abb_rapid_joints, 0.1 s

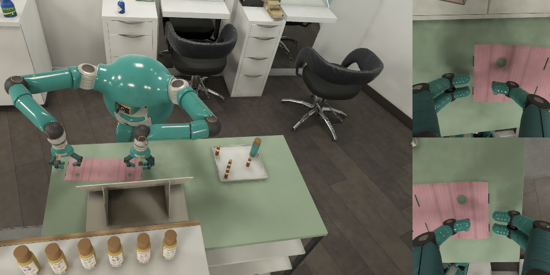R joints 122 75 -86 105 -75 80 -44, 511 -198 28, -1 8 -100, 18 -98 -8, 34, tips 0 -26 129, 12 25 130, -12 25 130. L joints 118 65 -77 117 -81 82 -2, 455 107 25, 2 -8 -100, 18 -98 8, 33, tips 0 25 128, 12 -25 129, -12 -25 129. Torso joints 354. Base. Camera 1370 344 1265, -69 4 -73, -9 99 13
T_ROB_R: MoveAbsJ [121.7,74.6,-86.3,105.4,-74.9,80.2,-44.4], vmax, fine, tool0;
T_ROB_R: g_MoveTo 34.0;
T_ROB_R: Set_thumb [0.0,-25.8,128.7];
T_ROB_R: Set_index [11.5,25.3,130.0];
T_ROB_R: Set_middle [-11.5,25.3,130.0];
T_ROB_L: MoveAbsJ [117.9,65.2,-76.8,116.7,-80.7,82.4,-1.6], vmax, fine, tool0;
T_ROB_L: g_MoveTo 33.0;
T_ROB_L: Set_thumb [0.0,24.9,128.0];
T_ROB_L: Set_index [11.5,-25.2,129.3];
T_ROB_L: Set_middle [-11.5,-25.2,129.3];
Set_torso [354.4];
Set_base [0.0,0.0,0.0];

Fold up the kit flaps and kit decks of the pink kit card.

T_ROB_R: MoveAbsJ [120.7,74.5,-88.2,105.7,-75.6,77.5,-44.8], vmax, fine, tool0;
T_ROB_R: g_MoveTo 30.3;
T_ROB_R: Set_thumb [0.0,-22.0,128.0];
T_ROB_R: Set_index [11.5,21.4,129.0];
T_ROB_R: Set_middle [-11.5,21.4,129.0];
T_ROB_L: MoveAbsJ [115.9,65.8,-77.3,117.9,-82.7,80.3,-1.4], vmax, fine, tool0;
T_ROB_L: g_MoveTo 29.8;
T_ROB_L: Set_thumb [0.0,24.5,129.5];
T_ROB_L: Set_index [11.5,-22.5,130.4];
T_ROB_L: Set_middle [-11.5,-22.5,130.4];
Set_torso [355.5];
Set_base [-0.1,0.1,0.0];
